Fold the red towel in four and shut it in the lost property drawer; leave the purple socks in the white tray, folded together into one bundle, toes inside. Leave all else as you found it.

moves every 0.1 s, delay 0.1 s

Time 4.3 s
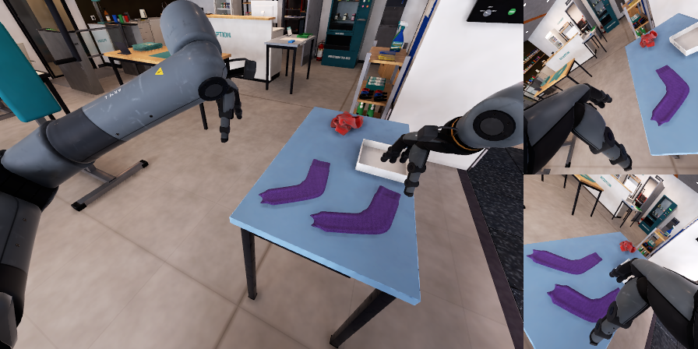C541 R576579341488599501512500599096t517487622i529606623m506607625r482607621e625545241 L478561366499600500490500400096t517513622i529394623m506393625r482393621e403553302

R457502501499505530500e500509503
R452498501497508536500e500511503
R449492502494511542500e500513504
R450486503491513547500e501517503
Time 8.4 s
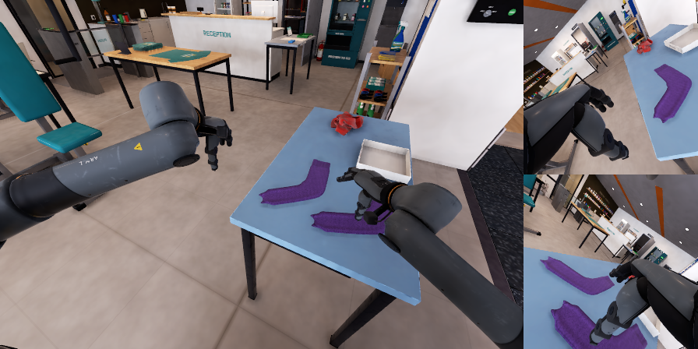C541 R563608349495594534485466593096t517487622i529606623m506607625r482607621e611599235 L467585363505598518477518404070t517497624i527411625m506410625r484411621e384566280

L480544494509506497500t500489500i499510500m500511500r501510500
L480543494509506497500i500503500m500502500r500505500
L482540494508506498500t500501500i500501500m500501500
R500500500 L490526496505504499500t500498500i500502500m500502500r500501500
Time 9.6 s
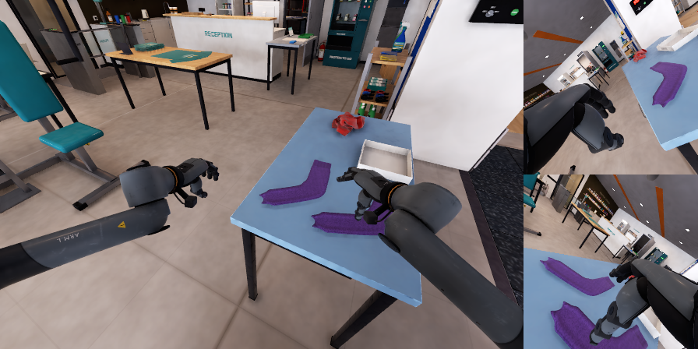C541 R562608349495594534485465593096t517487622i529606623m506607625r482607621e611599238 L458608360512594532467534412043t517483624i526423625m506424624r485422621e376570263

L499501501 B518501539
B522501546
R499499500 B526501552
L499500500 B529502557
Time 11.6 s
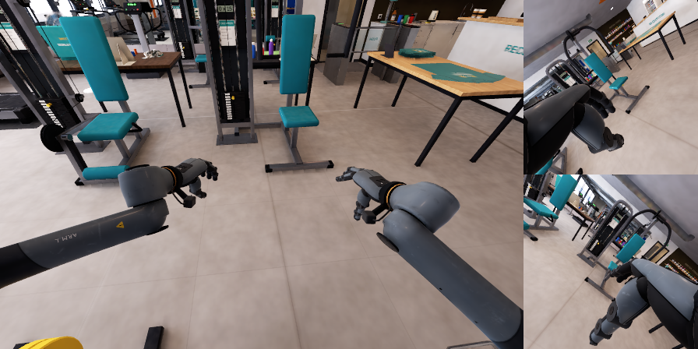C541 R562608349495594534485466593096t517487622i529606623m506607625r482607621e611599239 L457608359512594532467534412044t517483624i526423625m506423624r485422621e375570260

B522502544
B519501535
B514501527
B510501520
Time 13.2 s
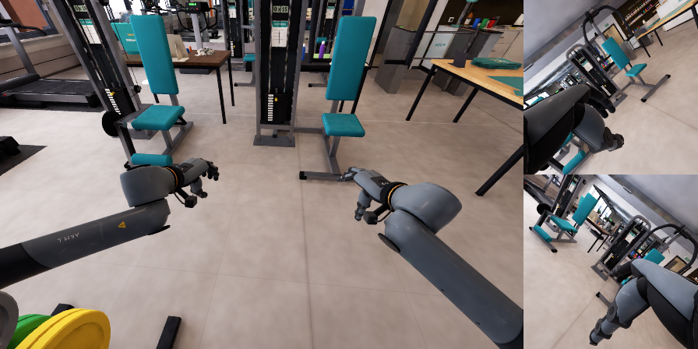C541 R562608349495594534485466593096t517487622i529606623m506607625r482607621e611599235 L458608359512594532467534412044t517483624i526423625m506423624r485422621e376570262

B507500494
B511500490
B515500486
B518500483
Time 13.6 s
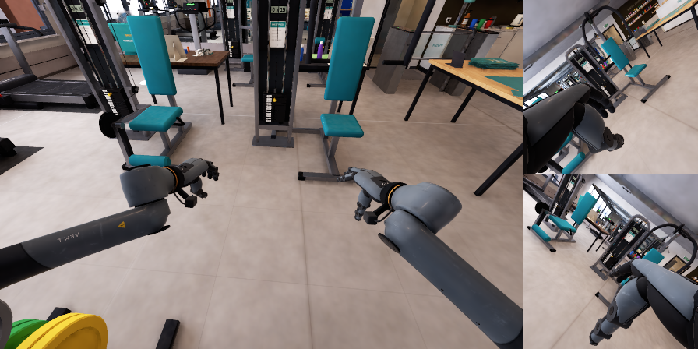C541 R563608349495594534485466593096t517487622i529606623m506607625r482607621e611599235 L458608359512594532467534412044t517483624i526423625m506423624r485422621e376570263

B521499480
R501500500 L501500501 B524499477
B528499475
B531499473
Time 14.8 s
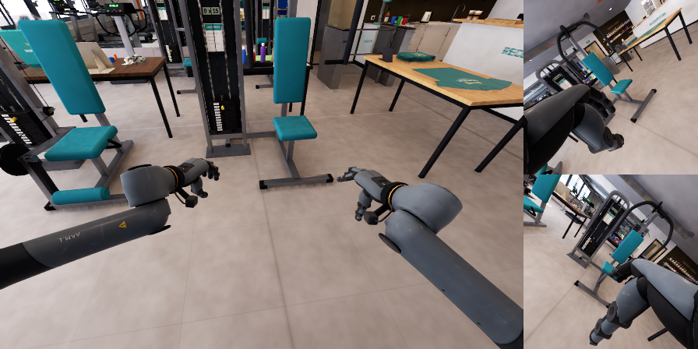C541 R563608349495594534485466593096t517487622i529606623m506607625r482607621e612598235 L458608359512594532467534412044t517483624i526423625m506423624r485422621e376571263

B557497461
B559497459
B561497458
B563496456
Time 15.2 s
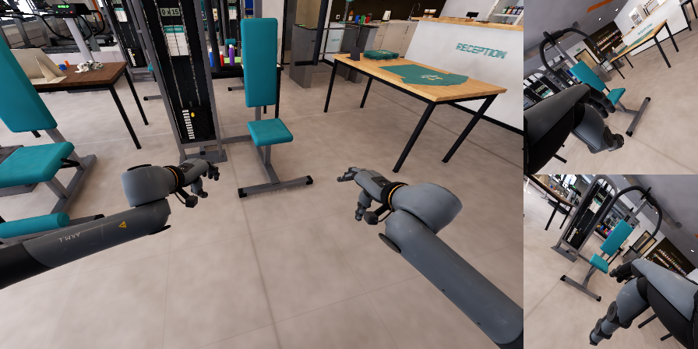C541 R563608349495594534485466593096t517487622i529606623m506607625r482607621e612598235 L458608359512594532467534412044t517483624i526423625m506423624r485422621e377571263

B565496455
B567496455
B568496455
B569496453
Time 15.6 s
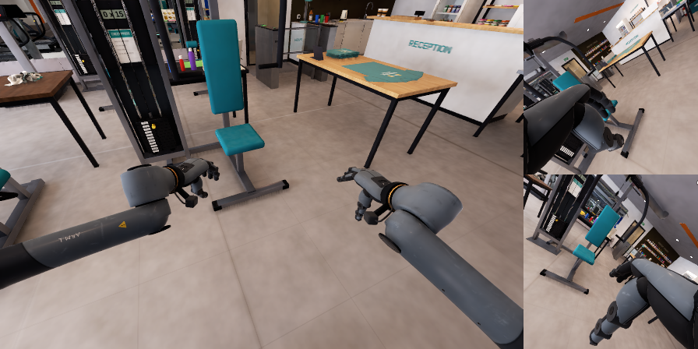C541 R563608349495594534485466593096t517487622i529606623m506607625r482607621e612598235 L458608359512594532467534412044t517483624i526423625m506423624r485422621e377570263

B571496452
B572496451
B574496450
B575496448
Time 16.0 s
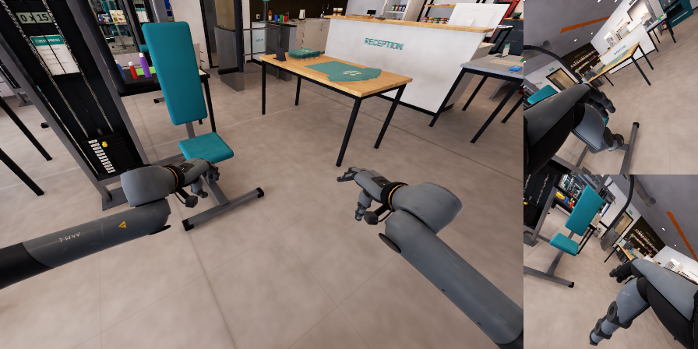C541 R563608349495594534485466593096t517487622i529606623m506607625r482607621e612598235 L458608359512594532467534412044t517483624i526423625m506423624r485422621e377570263

B575496448
B575496447
B576496447
B576496447
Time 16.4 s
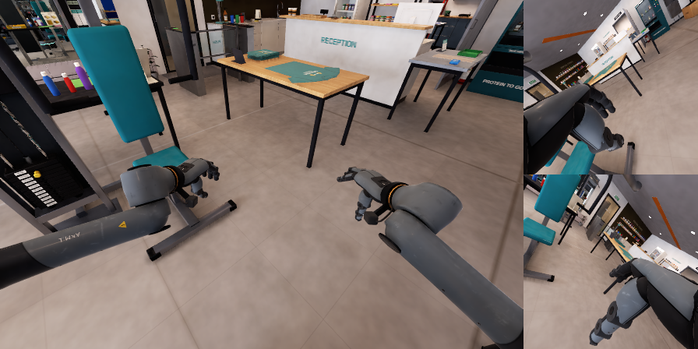C541 R563608349495594534485466593096t517487622i529606623m506607625r482607621e612598235 L458608359512594532467534412044t517483624i526423625m506423624r485422621e377570263

B576496448
B576496448
R501500499 B576496448
B575496448
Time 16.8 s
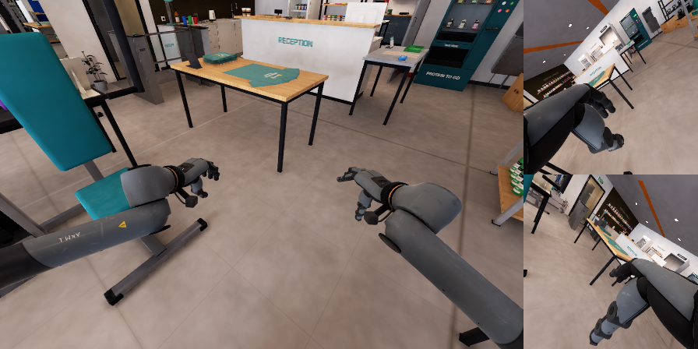C541 R563608349495594534485466593096t517487622i529606623m506607625r482607621e612598235 L458608359512594532467534412044t517483624i526423625m506423624r485422621e377570262

B575496449
B574496449
B573496450
B572496451
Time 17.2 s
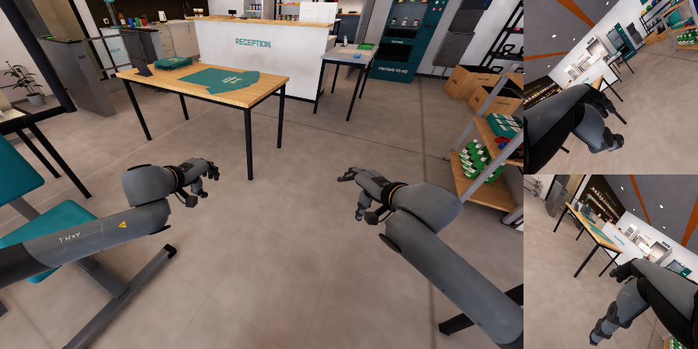C541 R563608348495594534485466593096t517487622i529606623m506607625r482607621e612598234 L458608359512594532467534412044t517483624i526423625m506423624r485422621e377570262

B571497453
B570497454
B568497454
B566497454
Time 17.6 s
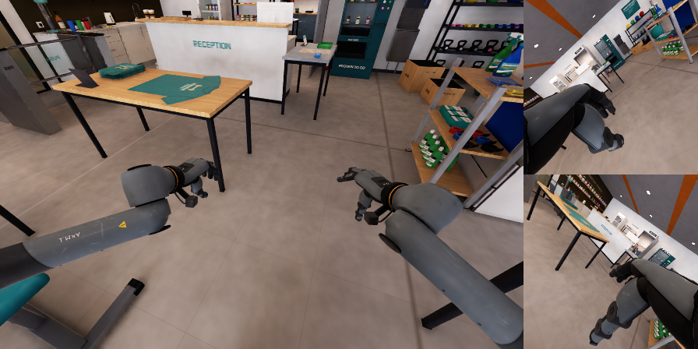C541 R563608348495594534485466593096t517487622i529606623m506607625r482607621e612598234 L458608359512594532467534412044t517483624i526423625m506423624r485422621e377570262

B565497456
B563497458
B562498459
B559498461
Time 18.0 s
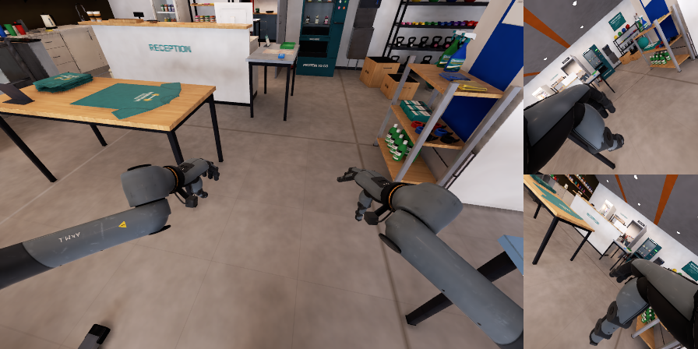C541 R563608348495594534485466593096t517487622i529606623m506607625r482607621e611598234 L458608359512594532467534412044t517483624i526423625m506423624r485422621e376570262

B557498462
B555498462
B552498465
B549499467
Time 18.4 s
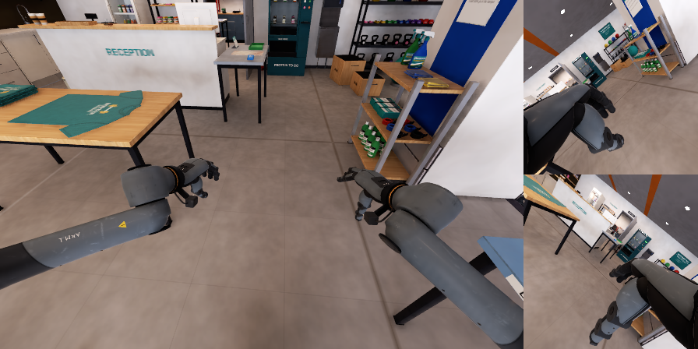C541 R563608348495594534485466593096t517487622i529606623m506607625r482607621e611598233 L458608359512594532467534412044t517483624i526423625m506423624r485422621e376570258

B547499469
B544499470
B541499471
B538499474
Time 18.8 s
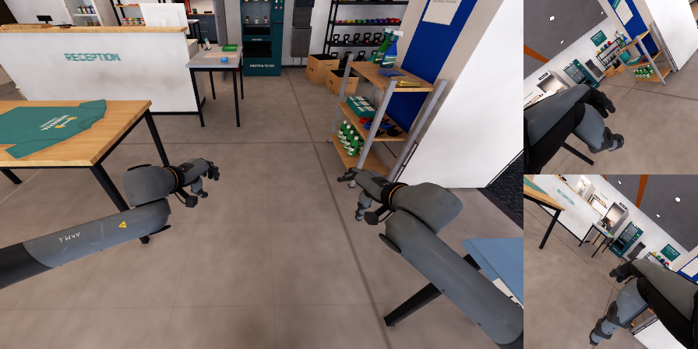C541 R563608348495594534485466593096t517487622i529606623m506607625r482607621e612598234 L458608359512594532467534412044t517483624i526423625m506423624r485422621e376570262

B535499477
B532499478
B529500481
B525500484
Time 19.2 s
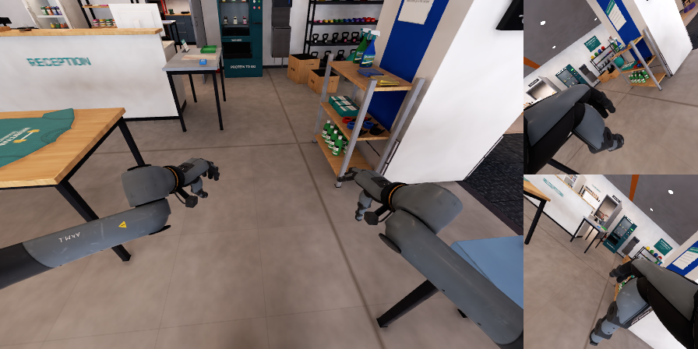C541 R563608348495594534485466593096t517487622i529606623m506607625r482607621e611598234 L458608359512594532467534412044t517483624i526423625m506423624r485422621e376570262

R499499500 L499499499 B522500485
B519500485
B516500488
B512500491
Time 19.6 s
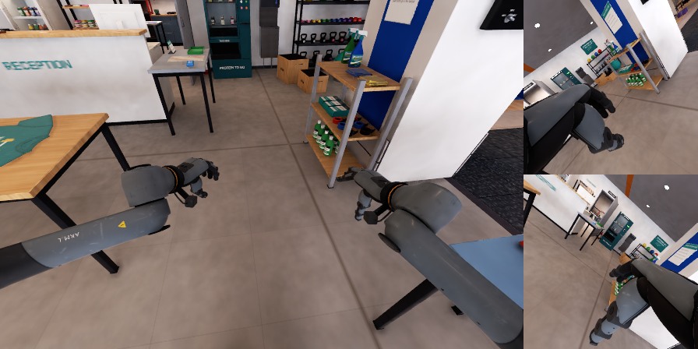C541 R563608349495594534485466593096t517487622i529606623m506607625r482607621e611598235 L458608359512594532467534412044t517483624i526423625m506423624r485422621e376570262

B509500493
B505500494
hold
hold
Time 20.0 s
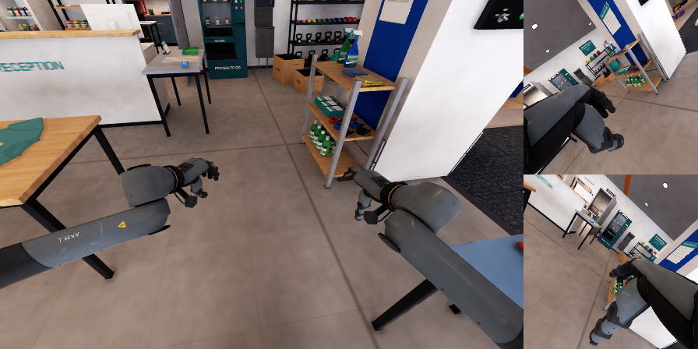C541 R563608349495594534485466593096t517487622i529606623m506607625r482607621e611598235 L458608359512594532467534412044t517483624i526423625m506423624r485422621e376570262

hold
hold
hold
hold
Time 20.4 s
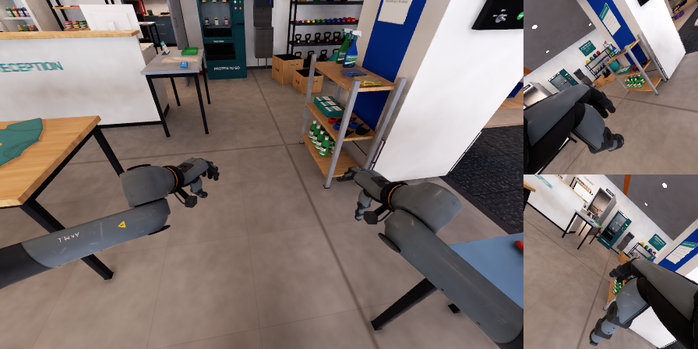C541 R563608349495594534485466593096t517487622i529606623m506607625r482607621e611598235 L458608359512594532467534412044t517483624i526423625m506423624r485422621e376570262

hold
hold
B501500498
B502500493
B504500484
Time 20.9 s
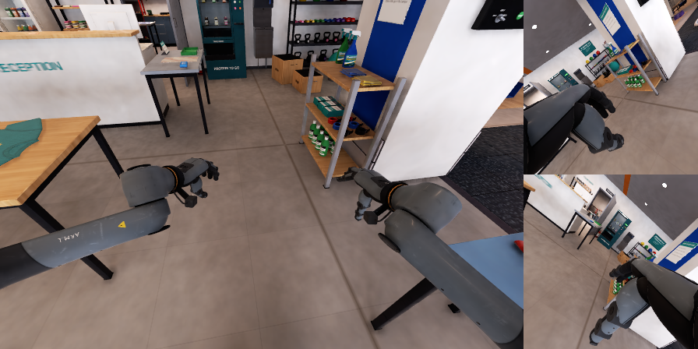C541 R563608349495594534485466593096t517487622i529606623m506607625r482607621e612599235 L458608359512594532467534412044t517483624i526423625m506423624r485422621e377570263

B507500475
B509500468
R502501500 L502500501 B511500462
B513499456
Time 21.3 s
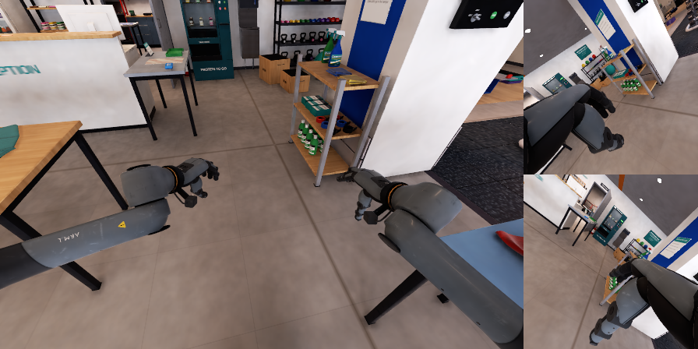C541 R563608349495594534485466593096t517487622i529606623m506607625r482607621e612598234 L458608359512594532467534412044t517483624i526423625m506423624r485422621e377570265

B515499449
B516499444
R501500500 B518499438
L501500500 B520499433
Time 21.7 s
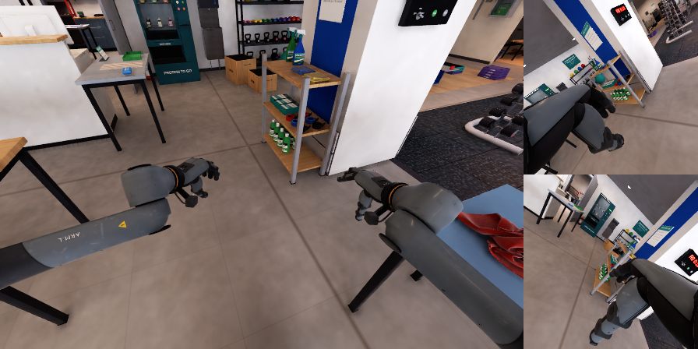C541 R563608349495594534485466593096t517487622i529606623m506607625r482607621e612598233 L458608359512594532467534412044t517483624i526423625m506423624r485422621e378570267

R501500500 B521499429
L501500501 B522498426
B522498422
B523498420
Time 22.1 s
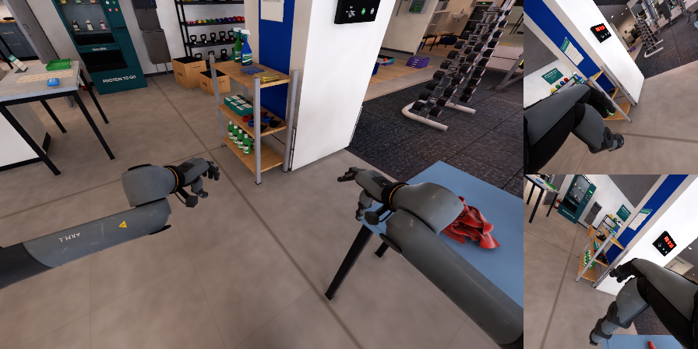C541 R563608349495594534485466593096t517487622i529606623m506607625r482607621e613598232 L458608360512594532467534412044t517483624i526423625m506423624r485422621e378571268

L501500499 B523498420
B524498419
B524498417
B524498418
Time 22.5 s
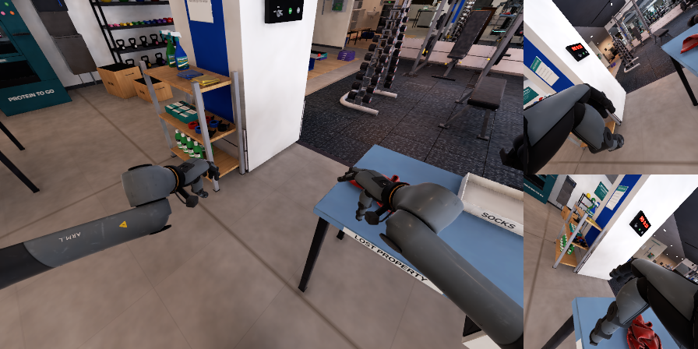C541 R563608349495594534485466593096t517487622i529606623m506607625r482607621e612598232 L458608359512594532467534412044t517483624i526423625m506423624r485422621e378571268

B523498419
B523498422
B522498425
B521498428
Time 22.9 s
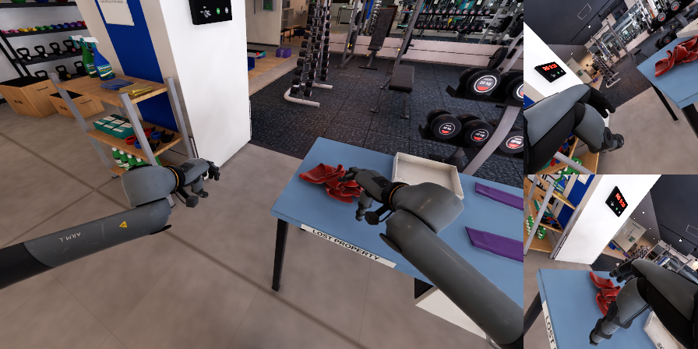C541 R563608349495594534485466593096t517487622i529606623m506607625r482607621e612598232 L458608359512594532467534412044t517483624i526423625m506423624r485422621e378571267

B520498432
B518498437
B516498443
B515498448
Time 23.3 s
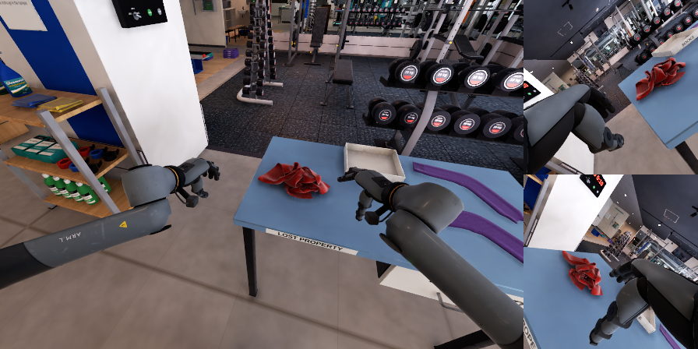C541 R563608348495594534485466593096t517487622i529606623m506607625r482607621e612598233 L458608359512594532467534412044t517483624i526423625m506423624r485422621e378571266

L499499499 B513499454
R499500500 B511499461
B509499467
B507499473
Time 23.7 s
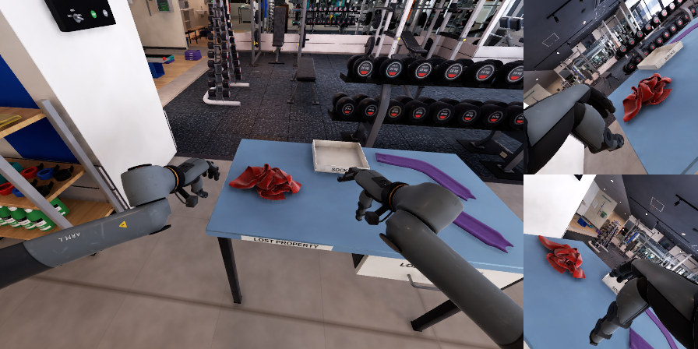C541 R563608349495594534485466593096t517487622i529606623m506607625r482607621e612598234 L458608359512594532467534412044t517483624i526423625m506423624r485422621e377571264

L499500499 B505499481
R499499500 B503499489
L498499499
hold
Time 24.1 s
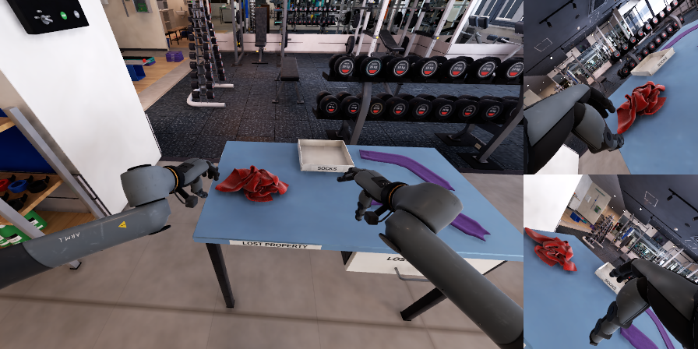C541 R563608349495594534485466593096t517487622i529606623m506607625r482607621e611598235 L458608359512594532467534412044t517483624i526423625m506423624r485422621e376570262

hold
hold
hold
hold
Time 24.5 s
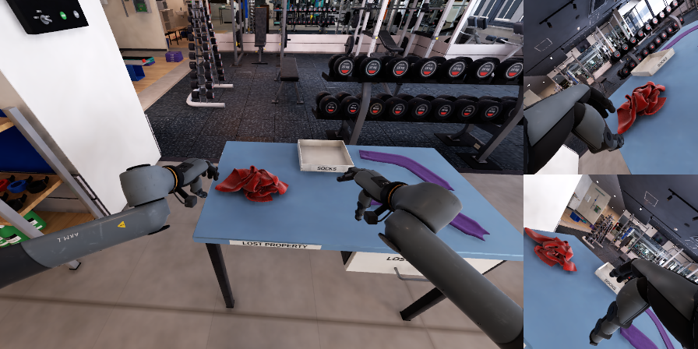C541 R563608349495594534485466593096t517487622i529606623m506607625r482607621e611598235 L458608359512594532467534412044t517483624i526423625m506423624r485422621e376570262

hold
R486508516497503500500t500501501i500499501m500498500r500498500 B500500500
R473516533493506500500t500507502i499493501m500493500r501493500
R467520540492507500500t500511502i499489501m500488500r501488500
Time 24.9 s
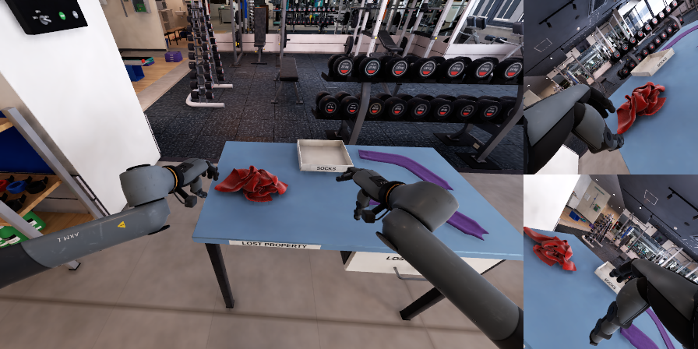C541 R559610354495595531488469594096t517488622i529605624m506606625r482605621e607601246 L458607359512594532467534412044t517483624i526423625m506423624r485422621e376570263

R466520540493507500500t500514501i499486500m500488500r501488500
R466519538493507500500t500512500i499488500m500488500r501488500
R467518537493506500500t500510500i499488500m500488500r501488500
R467519538493506500500t500511500i499487500m500488500r501488500
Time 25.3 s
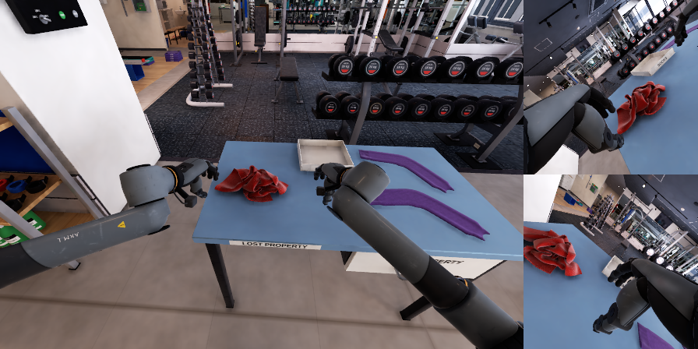C541 R544619370498598520498480598069t517504624i527588625m506590625r484590621e592603267 L458608359512594532467534412044t517483624i526423625m506423624r485422621e376570262

R467520539492507500500t500513500i499488500m500488500r501488500
R467520539492507500500t500510500i500495500m500489500r501490500
R467520539493507500500t500508500i500495500m500495500r500495500
R467520539493507500500t500502500m500496500r500497500
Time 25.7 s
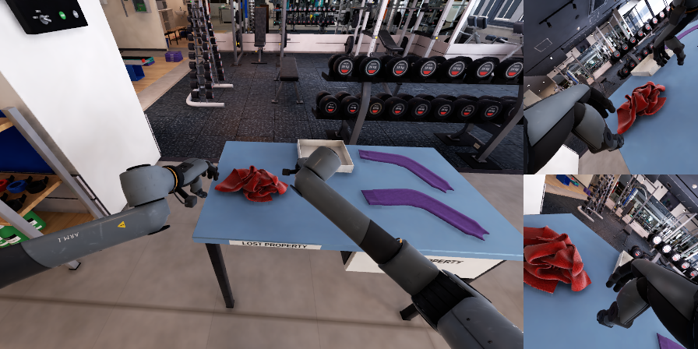C541 R530628386500600507507493599042t517517624i526576625m506576625r485575621e572598284 L458608359512594532467534412044t517483624i526423625m506423624r485422621e376570262

R469519536494507501500t500503500e451470532
R481512522497504501500t500505499i500497500m500497500e470478520
R495504507t500501500i500499500m500499500
R501501500i500501500
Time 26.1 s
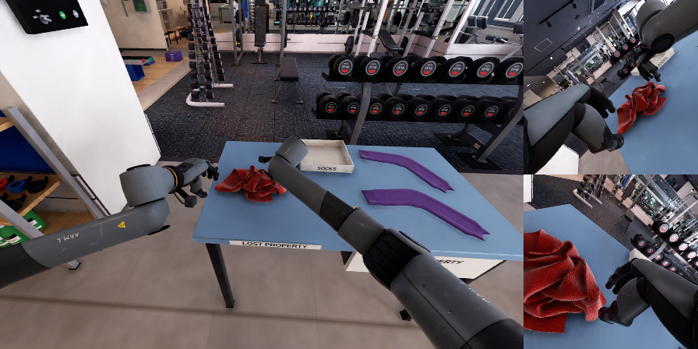C541 R520634398500600500515500599035t517521624i526572625m506573625r485574621e559589293 L458608359512594532467534412044t517483624i526423625m506423624r485422621e377570262

hold
R501500500500500500500i500501500
R500503500
R500513500
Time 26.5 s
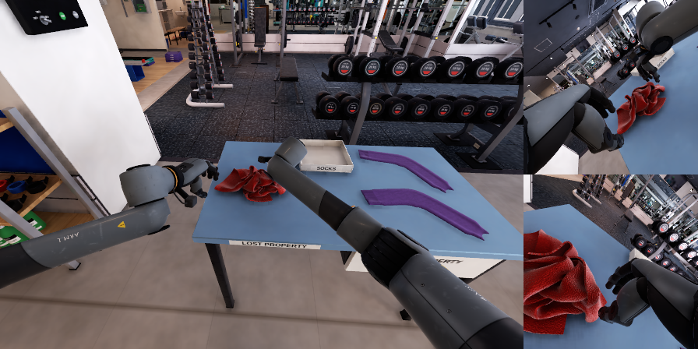C541 R520634398500600500515500599036t517520624i526573625m506572625r485574621e559589293 L458608359512594532467534412044t517483624i526423625m506423624r485422621e376570262

R500524499
R501528499
R501526499
R501520500
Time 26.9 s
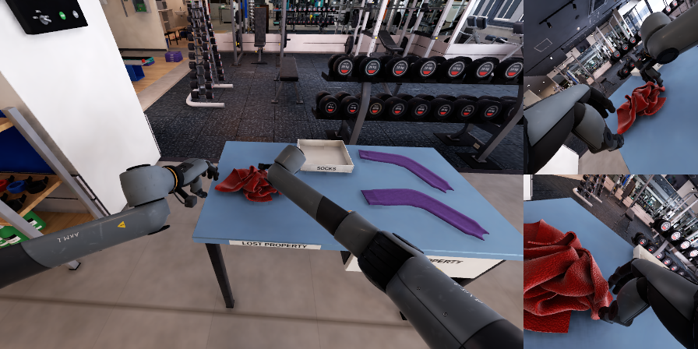C541 R520644398500600500515500599036t517520624i526573625m506572625r485574621e556592292 L458608359512594532467534412044t517483624i526423625m506423624r485422621e376570262

R500513500
Rm500501500
Rt500501500
Rm500501500
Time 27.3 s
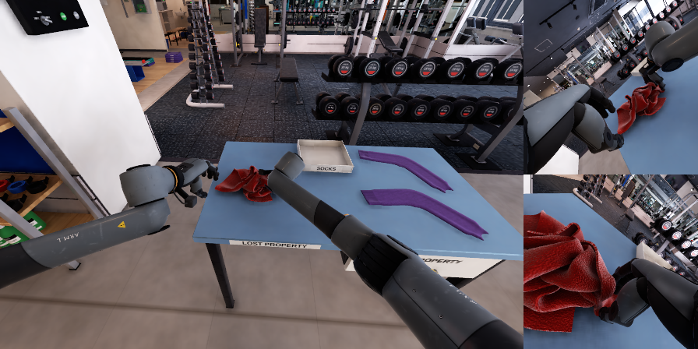C541 R520646399500600501515499599036t517521624i526573625m506573624r485574621e555592293 L458608360512594532467534412044t517483624i526423625m506423624r485422621e376570263

hold
hold
Rt501505500i500495500m500496500r500495500
hold
Rm500496500r500495500
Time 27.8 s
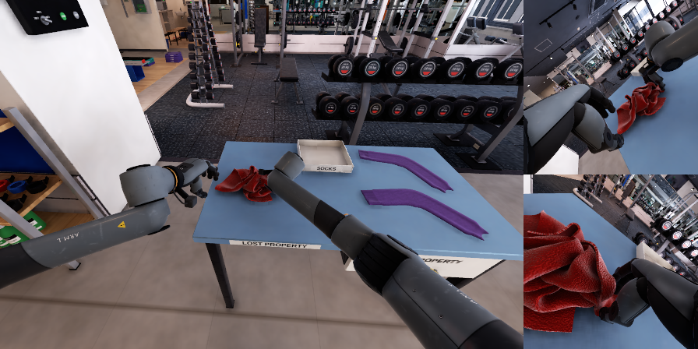C541 R520646399500600500515500599032t516522624i526570625m506570624r485570621e555592293 L458608359512594532467534412044t517483624i526423625m506423624r485422621e376570263

Rt501505500i500495500m500496500r500495500
Rt501505500m500496501r500495500
Rt501506500i500495500m500496501r500494500
Rt501506500i500495500m500495500r501494500
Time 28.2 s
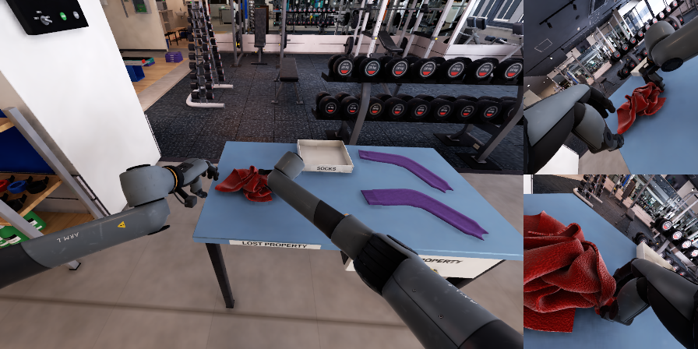C541 R520646399500600500515500599025t516524624i525566625m506565625r486564621e555592293 L458608359512594532467534412044t517483624i526423625m506423624r485422621e376570263

Rt501506500i499495500m500495500r501494500
Rt501501500i499494500m500495500r501494500
Ri499494499m500495500r501494500
Ri499493499m500495500r501494500
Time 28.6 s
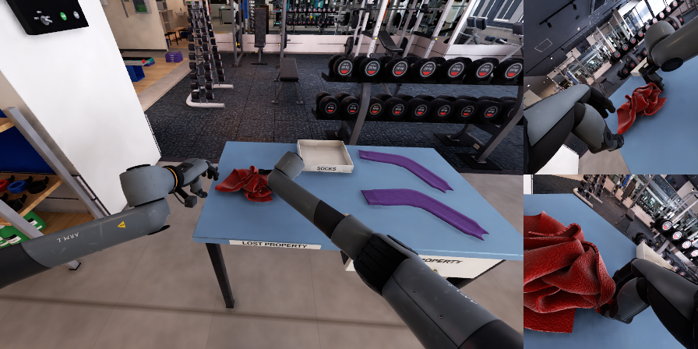C541 R520646399500600501515499599018t516525624i525560625m506559625r487556621e555592293 L458608359512594532467534412044t517483624i526423625m506423624r485422621e376570263

Ri499494500m500495500r501494500
Ri500495500m500495500r501494499
Ri499494500m500495500r500495499
R501509499i499493499m500495500
